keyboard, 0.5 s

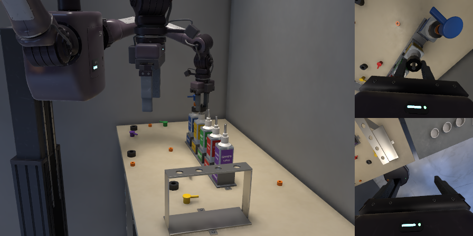R -55 184 741, 0 100 0, -8 0 -100, 110. L 113 416 1512, 0 100 0, 73 0 68, 38. Base. Camera 634, 0 29 96, 100 -1 0

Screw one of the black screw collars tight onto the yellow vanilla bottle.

L> f10 w1 x10
